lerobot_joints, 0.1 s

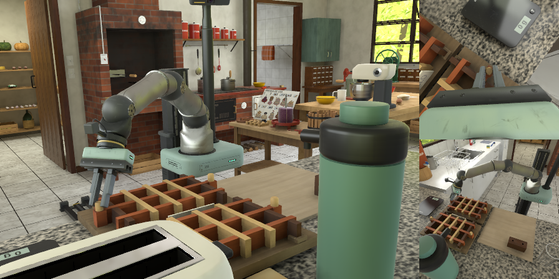R joints 47 61 -7 40 7 46 -3, 580 -632 80, 34 -42 -84, -76 -65 2, 16. Torso joints 514. Base. Camera 1372 -896 395, -79 57 -22, 59 81 -3
{"j1.pos": 47.0, "j2.pos": 60.7, "j3.pos": -6.9, "j4.pos": 40.2, "j5.pos": 6.7, "j6.pos": 46.5, "j7.pos": -2.8, "grip.pos": 15, "t1.pos": 514.0, "forward.pos": 0.0, "left.pos": 0.0, "turn_left.pos": 0.0}

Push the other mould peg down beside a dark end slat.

{"j1.pos": 47.0, "j2.pos": 60.7, "j3.pos": -6.9, "j4.pos": 40.2, "j5.pos": 6.7, "j6.pos": 46.5, "j7.pos": -2.8, "grip.pos": 32, "t1.pos": 514.0, "forward.pos": -0.1, "left.pos": 0.0, "turn_left.pos": 0.0}
